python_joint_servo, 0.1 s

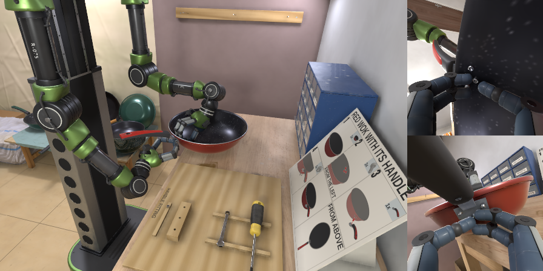R joints -17 -9 50 115 -101 -52, 315 34 928, 57 75 34, 82 -52 -24, 0, tips 0 -8 130, 12 8 131, -12 2 128. L joints -6 -6 99 -157 104 70, 325 36 940, -47 -78 -41, 18 37 -91, 8, tips 0 13 130, 12 -13 131, -12 -11 130. Torso joints 753. Base. Camera 699 -742 1439, -29 82 -49, 94 34 2
right.servo_j([-0.303, -0.159, 0.868, 2.005, -1.768, -0.900])
right.gripper.move(0.000)
right.move_thumb(0.000, -0.008, 0.130)
right.move_index(0.012, 0.008, 0.131)
right.move_middle(-0.012, 0.002, 0.128)
left.servo_j([-0.109, -0.112, 1.726, -2.733, 1.818, 1.220])
left.gripper.move(0.008)
left.move_thumb(0.000, 0.013, 0.130)
left.move_index(0.012, -0.013, 0.131)
left.move_middle(-0.012, -0.011, 0.130)
torso.move(0.753)
base.move(0.000, 0.000, 0.000)

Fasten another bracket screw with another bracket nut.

right.servo_j([-0.303, -0.160, 0.870, 2.006, -1.768, -0.900])
right.move_thumb(0.000, 0.000, 0.125)
right.move_index(0.012, -0.001, 0.125)
right.move_middle(-0.012, 0.001, 0.127)
left.servo_j([-0.139, -0.079, 1.696, -2.794, 1.932, 1.392])
